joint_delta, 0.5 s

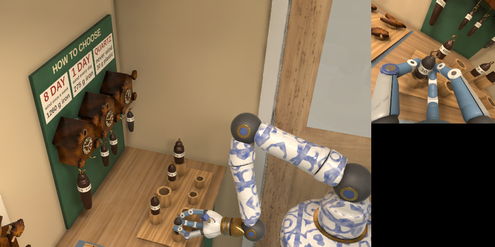R joints 12 70 24 132 4 -99 68, 556 63 71, 98 -4 -21, -4 -100 0, 15, tips 0 -35 146, 5 2 148, -6 2 148. Torso joints 579. Base. Camera 257 977 1161, 24 -78 -58, -95 -30 0

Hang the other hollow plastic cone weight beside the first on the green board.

R542377539558533567495498t500507498i487494493m513494493 B500500500
